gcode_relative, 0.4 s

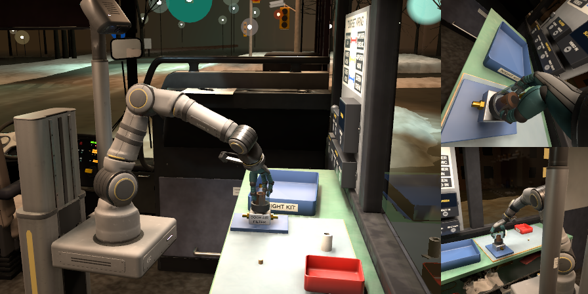R 460 143 968, 0 -1 -100, 39 92 -1, 47, tips 12 10 105, 18 70 105, 4 71 105. Base. Camera 714 -1182 1424, -27 94 -22, 96 27 0

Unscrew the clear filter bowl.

G91 G1 X0.5 Y-0.4 Z0.4 A0.4 B0.3 C30.0 S34.0
M100 (thumb) 1.5 -16.8 2.9
M100 (index) 0.9 16.0 1.9
M100 (middle) -0.1 8.6 1.1
